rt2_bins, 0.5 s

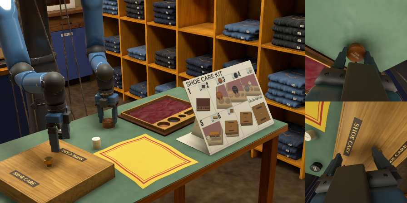R 539 -240 113, 0 0 -100, 66 -75 0, 94. L 338 91 31, 0 0 -100, -82 -57 0, 54. Base. Camera 1750 -800 767, -72 59 -37, 64 77 -3

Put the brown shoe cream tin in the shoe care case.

0 128 128 128 128 128 128 0 141 138 148 128 128 122 136 128 128 128
